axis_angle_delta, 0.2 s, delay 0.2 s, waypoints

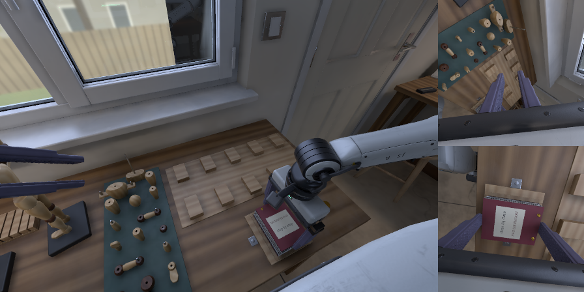R 279 -276 62, 0 0 -100, 100 3 0, 123. L 416 125 320, 45 -46 -77, 80 -18 57, 30. Base. Camera 145 -31 569, 66 -27 -70, -38 -92 0

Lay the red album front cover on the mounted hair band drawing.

right position: 0.1 0.0 -0.1; rotation: 0.72 0.69 0.12 0.5; gripper: 12.8
left position: 0.0 0.0 0.0; rotation: -0.13 -0.34 -0.93 0.8
base: 0.0 0.0 0.0
